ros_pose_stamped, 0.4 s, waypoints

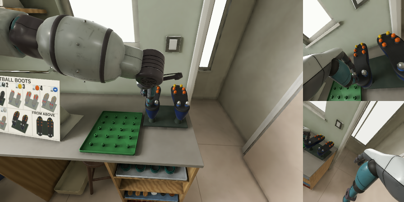R 469 -433 469, 0 0 -100, 100 0 0, 119, tips 21 -14 152, 30 130 154, 6 130 155. L 710 49 175, 7 2 -100, -94 -33 -8, 5, tips 24 -39 154, 27 -75 155, 9 -55 79. Base. Head 3 36. Camera 243 4 513, 81 4 -59, 5 -100 0
right_pose: {position: {x: 0.4686, y: -0.4330, z: 0.4694}, orientation: {x: 0.707, y: 0.707, z: 0.000, w: 0.002}}
right_gripper: {position: 0.1190}
right_thumb: {thumb_x: 0.0213, thumb_y: -0.0136, thumb_z: 0.1519}
right_index: {index_x: 0.0299, index_y: 0.1296, index_z: 0.1536}
right_middle: {middle_x: 0.0057, middle_y: 0.1303, middle_z: 0.1545}
left_pose: {position: {x: 0.7097, y: 0.0488, z: 0.1749}, orientation: {x: -0.815, y: 0.578, z: -0.022, w: 0.031}}
left_gripper: {position: 0.0054}
left_thumb: {thumb_x: 0.0239, thumb_y: -0.0392, thumb_z: 0.1540}
left_index: {index_x: 0.0274, index_y: -0.0747, index_z: 0.1552}
left_middle: {middle_x: 0.0085, middle_y: -0.0554, middle_z: 0.0787}
base: {forward: 0.0000, left: 0.0000, turn_left: 0.000}
head: {pan: 0.053, tilt: 0.628}

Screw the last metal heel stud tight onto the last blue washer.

right_pose: {position: {x: 0.4688, y: -0.4329, z: 0.4693}, orientation: {x: 0.707, y: 0.707, z: 0.000, w: 0.002}}
right_thumb: {thumb_x: 0.0212, thumb_y: -0.0135, thumb_z: 0.1519}
right_index: {index_x: 0.0300, index_y: 0.1295, index_z: 0.1536}
left_pose: {position: {x: 0.7100, y: 0.0492, z: 0.1744}, orientation: {x: -0.815, y: 0.579, z: -0.023, w: 0.031}}
left_gripper: {position: 0.0150}
left_thumb: {thumb_x: 0.0219, thumb_y: -0.0320, thumb_z: 0.1536}
left_index: {index_x: 0.0245, index_y: -0.0809, index_z: 0.1552}
left_middle: {middle_x: 0.0085, middle_y: -0.0544, middle_z: 0.0867}
base: {forward: -0.0001, left: 0.0000, turn_left: 0.000}
